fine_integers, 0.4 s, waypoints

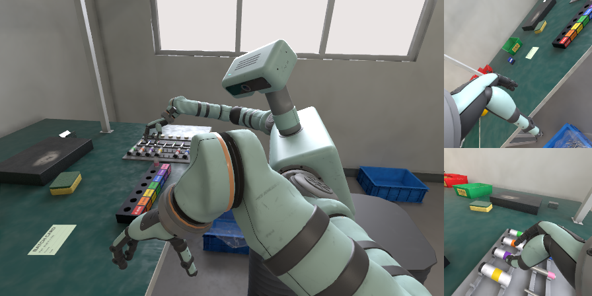R 701 -221 58, -6 63 -78, 99 10 0, 14, tips 12 21 104, 13 58 105, 6 36 62. L 355 433 194, 0 0 -100, -100 0 0, 81, tips 13 10 103, 18 -89 104, 3 -90 105. Base. Camera 224 648 494, 17 -88 -44, -98 -19 1
70088,-22128,5841,-17188,-19101,-6147,1390,1247,2058,10405,1310,5806,10499,560,3610,6197,35545,43327,19394,22188,-22211,-3,8060,1269,1034,10331,1782,-8904,10426,343,-8953,10525,0,0,0

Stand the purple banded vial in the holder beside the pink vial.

70213,-20807,2601,-17170,-18933,-6239,1422,1266,2116,10406,1308,5797,10495,558,3616,6214,35515,43361,19383,22189,-22207,0,8060,1269,1034,10330,1782,-8904,10426,343,-8953,10525,4,-5,-3
